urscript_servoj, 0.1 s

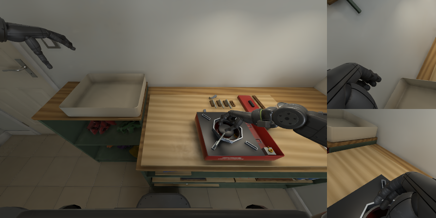R joints 76 94 -87 127 99 -40 14, 401 -273 152, -13 38 -92, 94 34 0, 21, tips 12 22 104, 20 56 105, 5 56 105, -9 34 56, -18 33 50. L joints 141 76 -115 94 116 -59 -15, 523 358 407, 26 -16 -95, -81 50 -31, 81, tips 13 11 103, 17 -89 104, 3 -90 105, -11 -90 102, -23 -87 86. Torso joints 748. Base. Head 0 48. Camera 131 0 567, 67 0 -74, 0 -100 0
servoj([1.3351, 1.6326, -1.5223, 2.2122, 1.7323, -0.6915, 0.2454]) # right
rq_move(188) # right
set_thumb([0.012, 0.022, 0.104]) # right
set_index([0.020, 0.056, 0.105]) # right
set_middle([0.005, 0.056, 0.105]) # right
set_ring([-0.009, 0.034, 0.056]) # right
set_little([-0.018, 0.033, 0.050]) # right
servoj([2.4543, 1.3308, -2.0150, 1.6473, 2.0322, -1.0364, -0.2584]) # left
rq_move(0) # left
set_thumb([0.013, 0.011, 0.103]) # left
set_index([0.017, -0.089, 0.104]) # left
set_middle([0.003, -0.090, 0.105]) # left
set_ring([-0.011, -0.090, 0.102]) # left
set_little([-0.023, -0.087, 0.086]) # left
set_torso([0.748])
set_base([0.000, 0.000, 0.0000])
set_head([-0.0005, 0.8362])

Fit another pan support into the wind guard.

servoj([1.3269, 1.5775, -1.4919, 2.1686, 1.3090, -0.7082, 0.8322]) # right
set_thumb([0.012, 0.023, 0.104]) # right
set_ring([-0.009, 0.034, 0.055]) # right
set_little([-0.018, 0.033, 0.049]) # right
set_thumb([0.013, 0.011, 0.104]) # left
set_index([0.017, -0.088, 0.105]) # left
set_ring([-0.011, -0.089, 0.103]) # left
set_base([0.000, 0.000, 0.0002])
